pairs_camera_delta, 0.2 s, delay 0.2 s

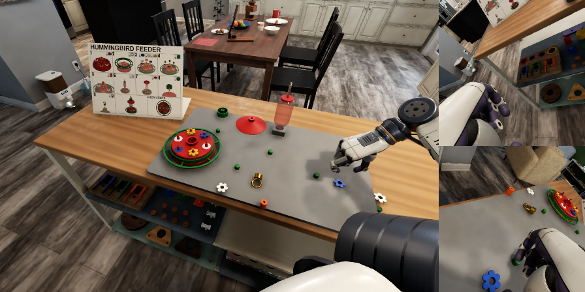R 377 79 612, -3 73 69, -100 2 -7, 26, tips 16 18 106, 16 75 107, 6 44 74, -10 40 66, -21 39 60. L -503 293 374, -1 66 75, 14 75 -65, 23, tips 17 -20 106, 16 -73 108, 6 -44 74, -10 -40 66, -21 -39 59. Base. Head -33 44. Camera 547, 0 -72 -69

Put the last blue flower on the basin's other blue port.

R: position x=+0 y=+15 z=+10 rotation rx=+0.1 ry=-3.2 rz=-3.2 grip=+1 thumb thumb_x=+0 thumb_y=+0 thumb_z=+0 index index_x=+0 index_y=+0 index_z=+0 middle middle_x=+0 middle_y=+0 middle_z=+0 ring ring_x=+0 ring_y=+0 ring_z=+0 little little_x=+0 little_y=+0 little_z=+0 | L: position x=+0 y=+1 z=+0 grip=+1 thumb thumb_x=+0 thumb_y=+0 thumb_z=+0 index index_x=+0 index_y=+0 index_z=+0 middle middle_x=+0 middle_y=+0 middle_z=+0 little little_x=+0 little_y=+0 little_z=+0 | base forward=+0 left=+0 turn_left=+0.0
